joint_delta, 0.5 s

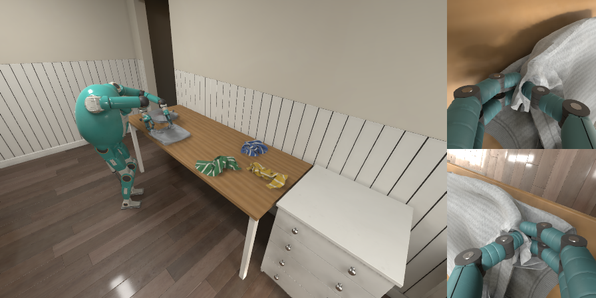R joints 99 2 -99 91 79 -99 -31, 332 34 850, 31 -49 -82, -70 46 -54, 0, tips 0 -4 141, 12 6 144, -12 7 145. L joints 50 58 -51 101 -105 52 -32, 510 157 851, 32 -48 -82, 13 -83 54, 0, tips 0 7 143, 12 -8 144, -12 -8 145. Torso joints 485. Base. Camera 610 -1698 1666, 21 83 -52, 97 -22 5

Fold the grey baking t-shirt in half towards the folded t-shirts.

R497507511509502509500519t500484505i500513503m500511503 L510505495502503522506519t500514503i500489502m500488502 B500500500
